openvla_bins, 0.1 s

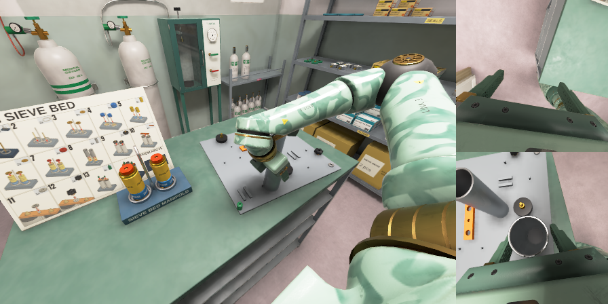R 147 53 515, 44 46 77, 55 54 -64, 72. L -515 207 107, 0 76 65, 83 -36 43, 110. Base. Head -34 40. Camera 460, 0 -76 -65

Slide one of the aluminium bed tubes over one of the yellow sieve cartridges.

128 128 128 128 128 128 74 128 128 128 128 128 128 255 128 128 128 128 128
